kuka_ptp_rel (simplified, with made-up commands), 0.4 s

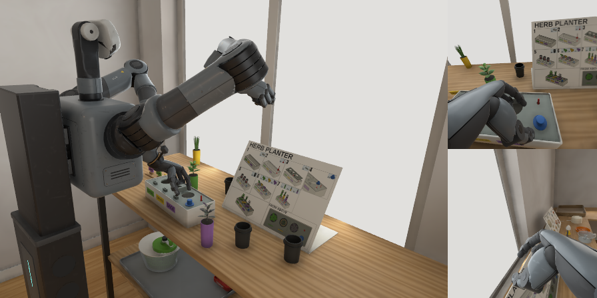R joints 128 82 -99 112 -110 93 -34, 572 -233 451, 70 10 -71, 14 -99 0, 18, tips 17 22 124, 26 70 125, 6 44 75, -13 40 66. L joints 109 37 -108 136 -138 66 -12, 345 -41 119, 4 -50 -87, -96 -27 11, 28, tips 17 -15 124, 26 -77 125, 6 -44 75, -13 -40 67. Torso joints 658. Camera -349 -885 616, 71 65 -29, 68 -73 3

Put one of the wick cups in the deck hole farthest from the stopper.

R: PTP_REL {A1 -0.04, A2 0.00, A3 -0.02, A4 -0.05, A5 -0.02, A6 -0.05, A7 -0.03}
R: GRIP(18.0)
L: PTP_REL {A1 2.75, A2 5.96, A3 -1.24, A4 -5.62, A5 5.95, A6 -5.54, A7 -6.94}
L: GRIP(52.0)
L: SET_thumb({thumb_x 0.1, thumb_y 16.0, thumb_z 0.0})
L: SET_index({index_x 0.6, index_y -16.0, index_z 0.0})
